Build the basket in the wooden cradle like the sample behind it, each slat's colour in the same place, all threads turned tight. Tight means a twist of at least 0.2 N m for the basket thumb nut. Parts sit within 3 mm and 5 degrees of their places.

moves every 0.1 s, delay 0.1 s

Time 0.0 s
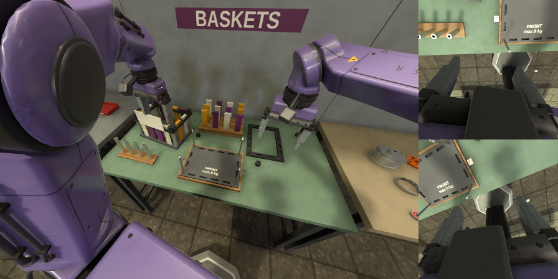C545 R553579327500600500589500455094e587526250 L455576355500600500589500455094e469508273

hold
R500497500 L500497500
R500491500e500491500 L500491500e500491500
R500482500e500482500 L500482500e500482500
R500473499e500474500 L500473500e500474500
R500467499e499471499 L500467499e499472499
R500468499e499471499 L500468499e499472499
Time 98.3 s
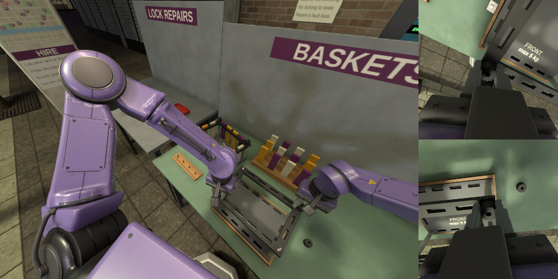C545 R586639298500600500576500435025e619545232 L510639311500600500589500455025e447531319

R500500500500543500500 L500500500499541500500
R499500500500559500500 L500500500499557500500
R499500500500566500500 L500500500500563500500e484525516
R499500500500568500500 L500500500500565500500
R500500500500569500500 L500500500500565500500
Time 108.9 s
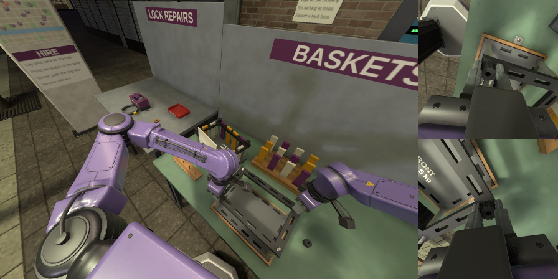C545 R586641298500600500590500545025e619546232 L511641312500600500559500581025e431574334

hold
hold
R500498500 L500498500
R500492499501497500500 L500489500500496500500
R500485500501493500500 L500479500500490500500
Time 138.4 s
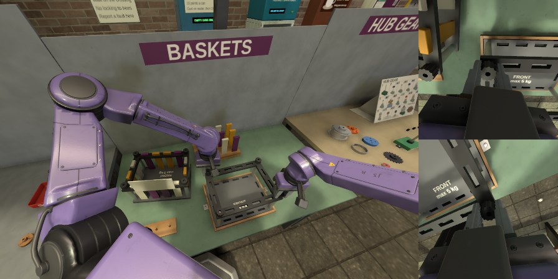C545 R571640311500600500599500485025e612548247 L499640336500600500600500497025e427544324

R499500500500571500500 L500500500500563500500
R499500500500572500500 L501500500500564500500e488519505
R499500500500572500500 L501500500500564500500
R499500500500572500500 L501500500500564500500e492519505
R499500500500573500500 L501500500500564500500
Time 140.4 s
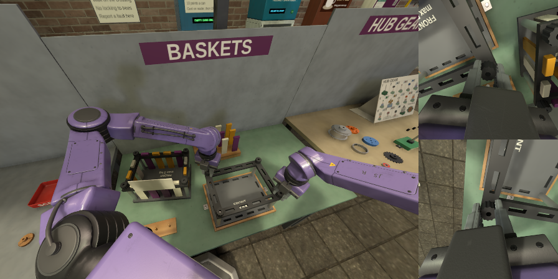C545 R571640311500600500456500590025e612549247 L499640336500600500414500551025e418567329

R500501500500572500500 L500501500500564500500
R500501500499573500500 L500501500500564500500
R500501500499573500500 L500501500500564500500e497510500
R500501500499573500500 L500501500500564500500
R500501500499560500500e498498501 L500501500500554500500
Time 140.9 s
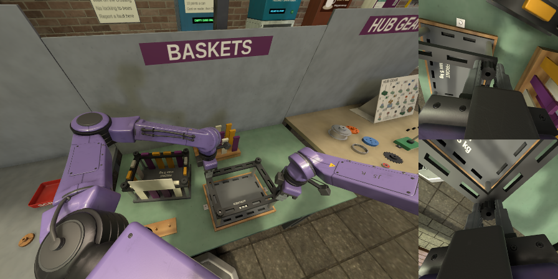C545 R571640311500600500555500583025e613550247 L499641336500600500488500599025e417571329

R500501499499538500500 L500501500500534500500
hold
hold
hold
hold
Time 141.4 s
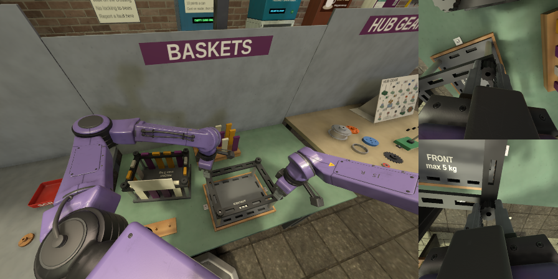C545 R571640311501600500585499552025e612549247 L499640336500600500527500596025e417572329

R500501499499500501513 L500501500500500500513
hold
hold
R500500500500500500500
R500499500500496500500 L500499500500496500500
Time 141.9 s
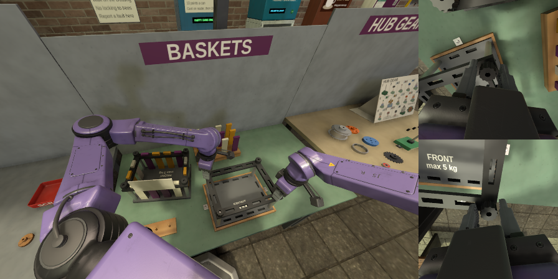C545 R571641311500600500585500552038e612549247 L499641336500600500527500596038e417572329

R500499500500477500500 L500499500500478500500
R500499500500455500500 L500499500500457500500
R500500500500438500500 L500500500500440500500e502492500
R500500500500430500500 L500500500500433500500
R500500500500428500500 L500500499500431500500e502494500
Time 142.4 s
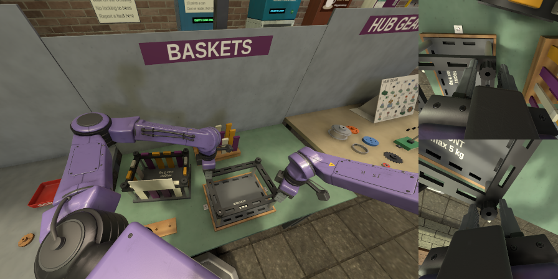C545 R571640311500600500541500591038e612549247 L499641336500600500470500596038e417570329

R500500500500428500500 L500499500500431500500
R500499500500428500500 L500500499500431500500
R500499500500428500500 L500499500500431500500
R500500500500427501500 L500500500500431500500e502488499
R500500500500427501500 L500499500500431500500
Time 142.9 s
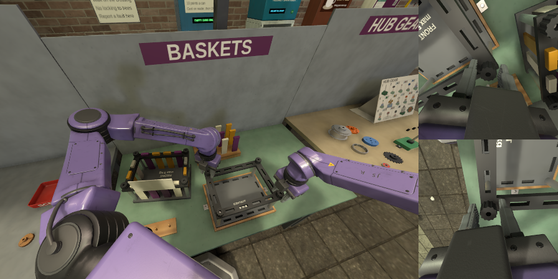C545 R571640311500600500443500582038e612549247 L499641336500600500404500528038e418565328

R500500500500427501500 L500500500500431500500e502490499
R500500500500428500500 L500499500500431500500
R500500500500428500500 L500500500500431500500e504490499
R500500500500428500500 L500500500500431500500
R500500500500427500500 L500500500500431500500e505488499
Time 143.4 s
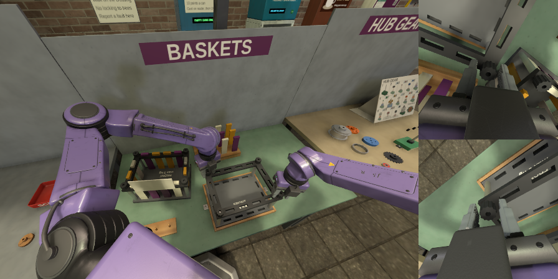C545 R571640311500600499400500493038e612549247 L499640336501600500424501435038e419560328

R500500500500427500500 L500500500499431500500
R500500500500427500500 L500500500499431500500e507488499
R500500499500428501500 L500500500500431500500
R500500499500428501500 L500499500500431500500
R500499500500428501500 L500499499500431500500e507484497
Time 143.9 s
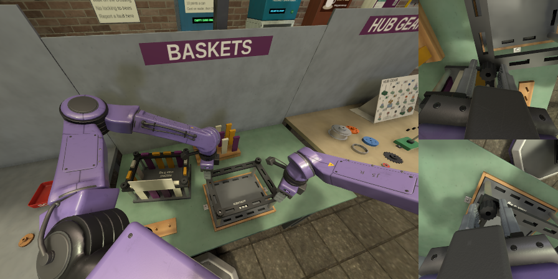C545 R571641311500600500455500411038e612549247 L499641336500600500512500401038e422555327

R500500500500428500500 L500499499499431500500
R500500500500428500500 L500500499499431500500e508485497
R500500500500427500500 L500500500500431500500
R500500500500427500500 L500500501500431500500e510482495
R500500500500427500500 L500500500500431500500
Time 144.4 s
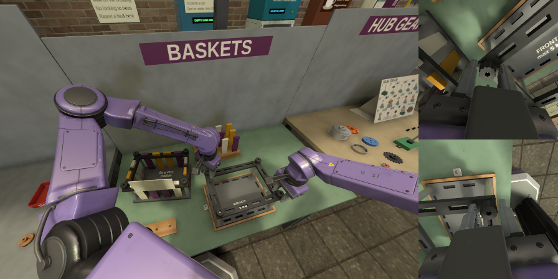C545 R571641311500600500554500416038e612549247 L499641336500600500589500455038e425547325

R500500499500428500500 L500500500500435500500e511482494
R500499499500428500500 L500499500500453500500
R500500500500432500500
R500500500500451500500
R500500500500473500500 L500500500500498500500
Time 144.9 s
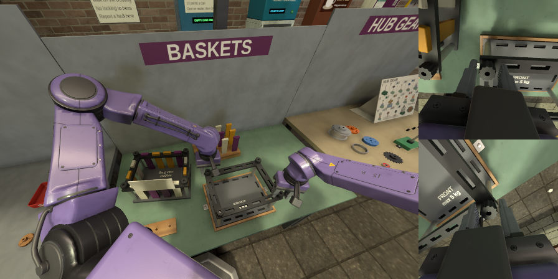C545 R571640311500600500600500497038e612549247 L499640336500600500599500514038e428542324

hold
R500500500500497500500
hold
R500500500500500500462 L500500500500500500462
hold
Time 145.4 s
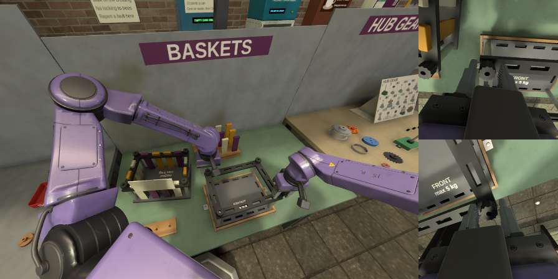C545 R571640311500600500600500506030e612549247 L499640336500600500599500515025e428542324

L500500500
hold
R499500500500504500500 L500500500500503500500
R499500500500523500500 L500500500500520500500
R499500500500545500500 L500501500500540500500e492514505
R499500500500562500500 L500501500500556500500
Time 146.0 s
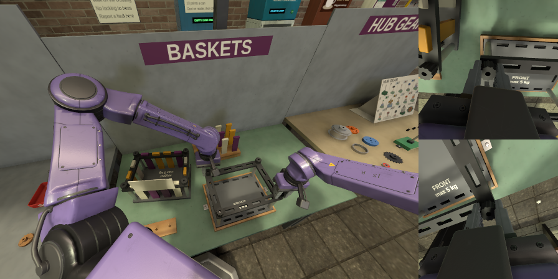C545 R571640311500600500600500493025e612549247 L499640336500600500600500504025e427543324

R499500500500570500500e498498501 L500501500500562500500e489521506
R499500500500572500500 L500501500500564500500
R499500500500573500500 L500501500500564500500e490520505
R499500500500573500500 L501501500500565500500
R499500500500573500500 L501501500500565500500
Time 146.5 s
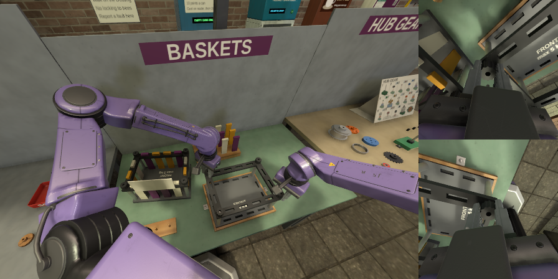C545 R571640311500600500550500413025e612549247 L499640336500600500567500426025e423551326

R499500500500573500500 L501501500500565500500e494517504
R499500500500573500500 L501501500500565500500
R499500500500574500500 L501501500500565500500
R499500500500574500500 L501501500500565500500e495515503
R499500500500573500500 L501501499500564500500
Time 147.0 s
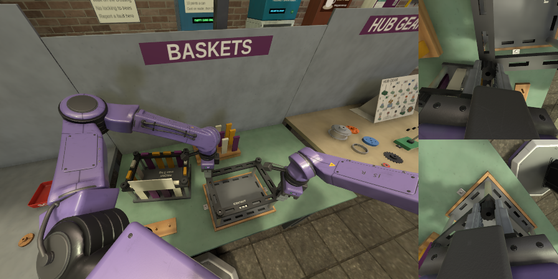C545 R571640311500600500451500413025e612549247 L499640336500600500482500402025e421557328

R499500500500573500500 L501501499500564500500
R499500501500573500500 L501501499500564500500e496514502
R499500501500573500500 L501501499500565500500
R499500501500573500500 L501501499500565500500
R499500501500573500500e498498502 L501501499500565500500e496513501
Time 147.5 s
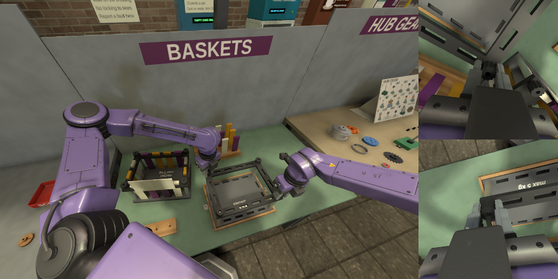C545 R571640311500600500400500498025e612550247 L499640336500600500411500454025e419562328

R499500501500573500500 L500501499500565500500
R500500501500573500500 L500501499500565500500
R500500500500573500500 L500501499500565499500
R500500500500573500500 L500501499500565499500e496512500
R500500500500573500500 L500501499500564500500
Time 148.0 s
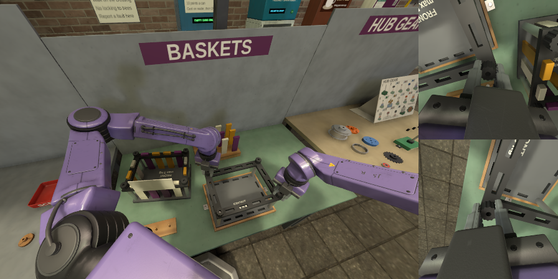C545 R571641311500600500438500579025e612549247 L499640336500600500406500535025e418566329

R500501500500573500500 L500501499500564500500
R500501500500573500500 L500501499500564500500e496511500
R500501500500573500500 L500501499500565500500
R500501500500573500500 L500501499500565500500
R500501500500569500500 L500502500500561500500
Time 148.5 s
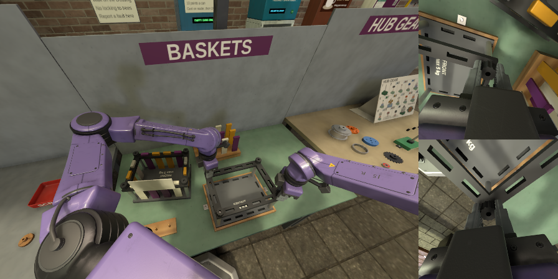C545 R571641311500600500546500589025e613550247 L499640336500600500480500598025e417570329

R500501500500549500500 L500501500500544500500e498509500
R500501500500527500500
hold
hold
hold
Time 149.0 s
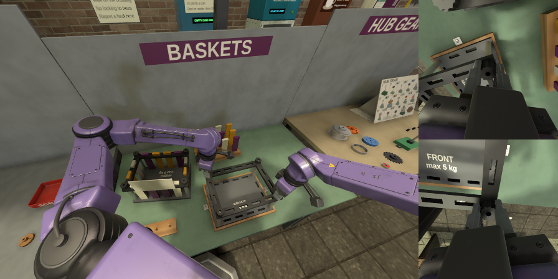C545 R571641311500600500585500552025e613551247 L499641336500600500527500596025e417573329

hold
R500501500500500500513 L500501500500500500513
hold
hold
hold
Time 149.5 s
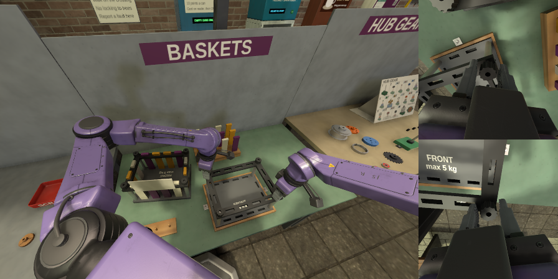C545 R571641311500600500586500552038e613551247 L499641336500600500528500596038e417573329

R499499500500487500500 L500500499500488500500
R499499500500465500500 L500500499500467500500
R500499500500444500500 L500500500500447500500
R500499500500433500500 L500499500500436500500e502491500
R501500500500429500500 L500500500500432500500
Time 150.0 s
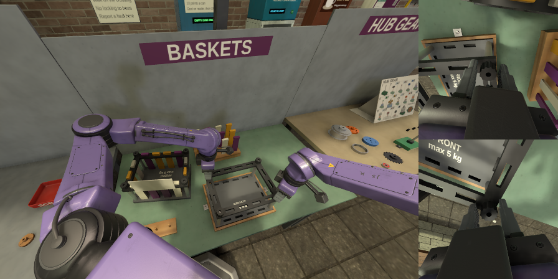C545 R571641311500600500559500581038e613550247 L499641336500600500490500599038e417571329

R500500500500428500500 L500500500500431500500
R500500500500428500500 L500499500500431500500e503490500
R500499500500428500500 L500499500500431500500
R500499500500427500500 L500500500500431500500
R500500500500427500500 L500500500500431500500e502490499
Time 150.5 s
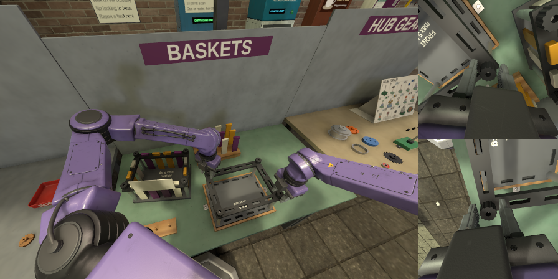C545 R571641311500600500452500588038e612550247 L499641336500600500407500538038e418566329

R500500499500427500500 L500500500500431500500
R500500499500428500500 L500499500500431500500
R500499500500428500500 L500499500500431500500e503489499
R500500500500428500500 L500500499500431500500
R500500500500427500500 L500500499500431500500
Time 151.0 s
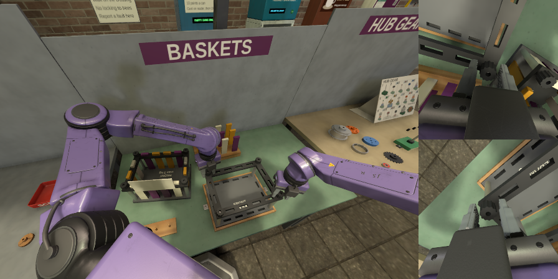C545 R571641311500600500401500514038e612550247 L499641336500600500412500452038e419562328

R500500500500427501500 L500500500500431500500e505489499
R500500500499427501500 L500500500500431500500
R500500500500428500500 L500500500500431500500
R500500500500428500500 L500499500500431500500e507486498
R500500500500428500500 L500499500500431500500
